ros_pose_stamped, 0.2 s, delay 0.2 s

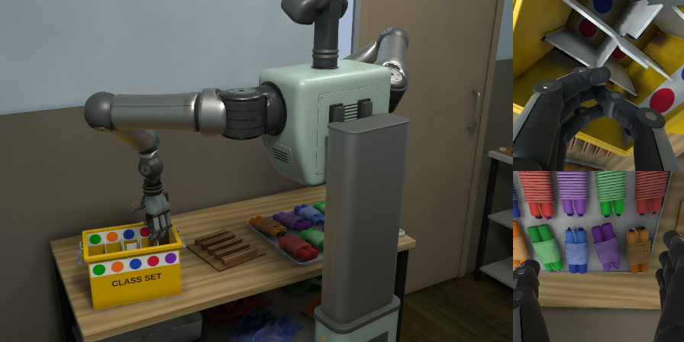R 459 -332 276, 0 0 -100, 0 100 0, 126, tips 0 -75 145, 23 74 147, 0 74 147, -23 74 147. L 487 295 175, 1 -1 -100, 97 25 0, 0, tips 0 3 143, 23 2 142, 0 -8 146, -23 2 142. Base. Camera -979 905 963, 78 -53 -35, -56 -83 -1
right_pose: {position: {x: 0.4591, y: -0.3322, z: 0.2761}, orientation: {x: 0.000, y: -1.000, z: -0.001, w: 0.000}}
right_gripper: {position: 0.1261}
right_thumb: {thumb_x: 0.0000, thumb_y: -0.0753, thumb_z: 0.1451}
right_index: {index_x: 0.0230, index_y: 0.0736, index_z: 0.1467}
right_middle: {middle_x: 0.0000, middle_y: 0.0736, middle_z: 0.1467}
right_ring: {ring_x: -0.0230, ring_y: 0.0736, ring_z: 0.1467}
left_pose: {position: {x: 0.4869, y: 0.2946, z: 0.1752}, orientation: {x: 0.614, y: 0.789, z: -0.002, w: 0.005}}
left_gripper: {position: 0.0000}
left_thumb: {thumb_x: 0.0000, thumb_y: 0.0032, thumb_z: 0.1429}
left_index: {index_x: 0.0230, index_y: 0.0025, index_z: 0.1418}
left_middle: {middle_x: 0.0000, middle_y: -0.0077, middle_z: 0.1455}
left_ring: {ring_x: -0.0230, ring_y: 0.0025, ring_z: 0.1418}
base: {forward: 0.0000, left: 0.0000, turn_left: 0.000}

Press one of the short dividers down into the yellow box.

right_pose: {position: {x: 0.4607, y: -0.3316, z: 0.2760}, orientation: {x: 0.000, y: -1.000, z: 0.000, w: 0.001}}
left_pose: {position: {x: 0.4864, y: 0.2959, z: 0.1720}, orientation: {x: 0.614, y: 0.789, z: -0.003, w: 0.004}}
left_thumb: {thumb_x: 0.0000, thumb_y: -0.0210, thumb_z: 0.1271}
left_index: {index_x: 0.0230, index_y: 0.0065, index_z: 0.1398}
left_middle: {middle_x: 0.0000, middle_y: 0.0109, middle_z: 0.1392}
left_ring: {ring_x: -0.0230, ring_y: 0.0065, ring_z: 0.1398}
base: {forward: -0.0001, left: 0.0000, turn_left: 0.000}
